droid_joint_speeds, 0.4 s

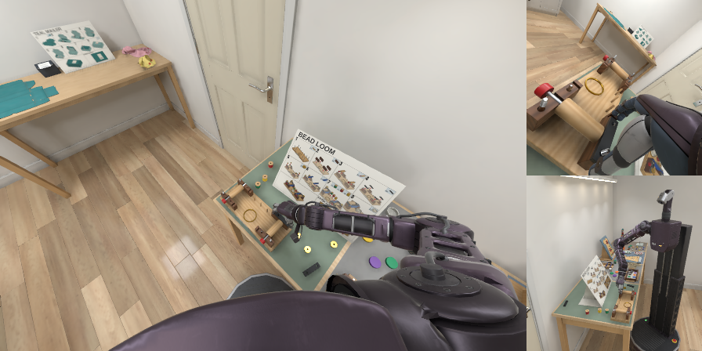R joints 26 53 -75 112 13 -38 44, 369 -125 79, 3 1 -100, 81 59 3, 75, tips 13 -6 104, 20 82 105, 5 81 106, -8 35 47, -18 35 43. Torso joints 837. Base. Head -8 55. Camera 122 -13 747, 57 -8 -82, -14 -99 0

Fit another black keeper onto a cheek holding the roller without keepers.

[0.08, 0.10, 0.02, 0.23, 0.12, -0.15, -0.02, 0.02, 0.000, 0.003, 0.000, 0.000, 0.000, 0.000, 0.000, 0.000, 0.000, 0.000, -0.003, 0.010, 0.001, -0.005, 0.016, 0.000, 0.000, 0.000, 0.000, 0.00, 0.00]
